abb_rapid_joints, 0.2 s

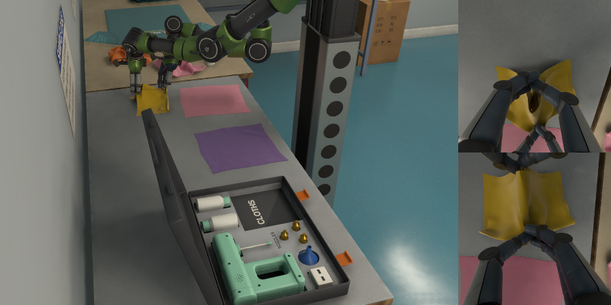R joints 20 -7 115 40 -106 66, 459 -274 68, 35 -5 -94, 14 -98 10, 0, tips 0 -13 143, 12 -6 144, -12 -1 145. L joints -41 42 46 29 -62 118, 568 -254 68, 11 3 -99, -6 -100 -4, 0, tips 0 0 143, 12 0 147, -12 -12 145. Torso joints 654. Base. Camera 563 1454 884, -18 -81 -56, -98 22 0
T_ROB_R: MoveAbsJ [19.8,-7.3,114.8,40.1,-105.6,65.5], vmax, fine, tool0;
T_ROB_R: g_MoveTo 0.0;
T_ROB_R: Set_thumb [0.0,-13.1,142.5];
T_ROB_R: Set_index [11.5,-6.4,143.6];
T_ROB_R: Set_middle [-11.5,-1.0,144.8];
T_ROB_L: MoveAbsJ [-41.3,42.3,45.7,29.5,-62.2,117.5], vmax, fine, tool0;
T_ROB_L: g_MoveTo 0.0;
T_ROB_L: Set_thumb [0.0,0.0,143.3];
T_ROB_L: Set_index [11.5,-0.4,146.6];
T_ROB_L: Set_middle [-11.5,-12.0,144.9];
Set_torso [653.9];
Set_base [0.0,0.0,0.0];

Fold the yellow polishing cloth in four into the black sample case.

T_ROB_R: MoveAbsJ [19.8,-7.2,116.0,40.3,-106.6,66.4], vmax, fine, tool0;
T_ROB_R: Set_thumb [0.0,-9.7,141.4];
T_ROB_R: Set_index [11.5,-9.3,142.5];
T_ROB_R: Set_middle [-11.5,-4.9,142.3];
T_ROB_L: MoveAbsJ [-41.3,41.9,47.6,29.1,-63.6,118.3], vmax, fine, tool0;
T_ROB_L: Set_thumb [0.0,-7.6,139.1];
T_ROB_L: Set_index [11.5,9.0,142.0];
T_ROB_L: Set_middle [-11.5,-8.7,143.5];
Set_torso [676.3];
